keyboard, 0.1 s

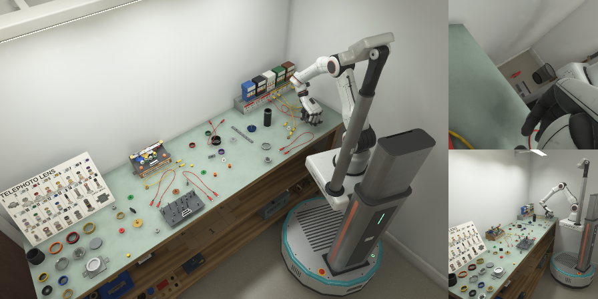R 448 1263 1402, -14 98 -16, 73 0 -69, 6, tips 24 47 155, 25 87 157, 9 62 105, -14 57 94, -30 56 84. Base. Camera 2110, -5 72 69, 100 7 0

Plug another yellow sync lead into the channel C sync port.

> x1
